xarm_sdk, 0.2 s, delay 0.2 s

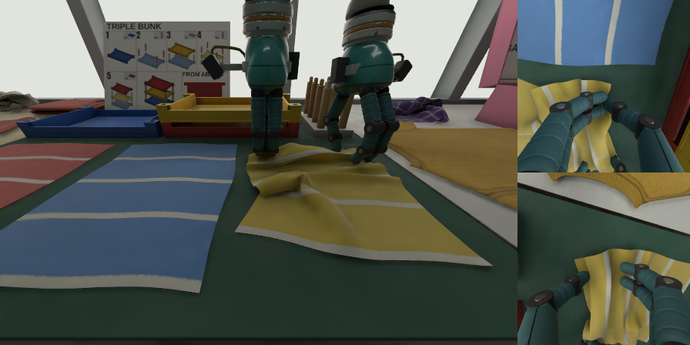R 460 -153 22, -17 -4 -99, -95 -27 17, 42, tips 0 -29 145, 12 31 146, -12 31 147. L 458 -10 26, -1 0 -100, 100 0 -1, 0, tips 0 8 145, 12 -3 144, -12 -5 144. Base. Head 0 32. Camera 186 0 144, 85 0 -53, 0 -100 0
right.set_servo_cartesian([460.3, -153.2, 21.6, 170.1, 0.4, -74.2])
right.set_gripper_position(285)
right.move_thumb(0.0, -28.5, 144.8)
right.move_index(11.5, 31.0, 146.2)
right.move_middle(-11.5, 30.8, 146.6)
left.set_servo_cartesian([457.5, -10.2, 25.9, -179.4, 0.2, 90.0])
left.set_gripper_position(0)
left.move_thumb(0.0, 7.6, 144.6)
left.move_index(11.5, -3.4, 143.7)
left.move_middle(-11.5, -4.9, 144.1)
base.move(0.0, 0.0, 0.0)
head.move(0.1, 32.0)

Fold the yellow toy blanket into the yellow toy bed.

right.set_servo_cartesian([473.0, -163.0, 20.4, 170.2, 0.2, -79.0])
right.set_gripper_position(338)
right.move_thumb(0.0, -36.6, 146.8)
right.move_index(11.5, 31.4, 146.1)
right.move_middle(-11.5, 31.4, 146.4)
left.set_servo_cartesian([470.1, -10.1, 25.9, -179.4, 0.2, 90.0])
left.move_thumb(0.0, 5.5, 143.7)
left.move_index(11.5, -2.4, 143.3)
left.move_middle(-11.5, -2.9, 142.8)
base.move(0.0, 0.2, 0.0)
